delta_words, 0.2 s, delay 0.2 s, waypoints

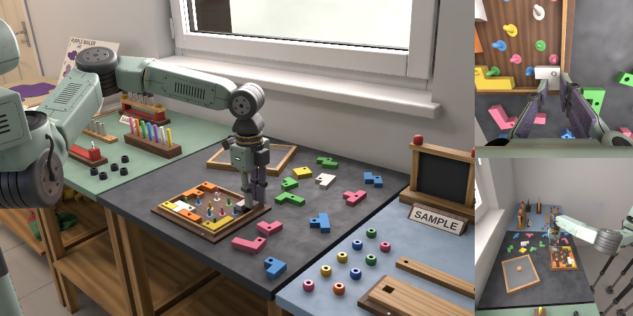R -4 555 1015, 0 100 0, 70 0 71, 20. Base. Camera 590, -3 40 92, 100 8 0

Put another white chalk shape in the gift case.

R right 0 tipaway 0 open 6 B500500500
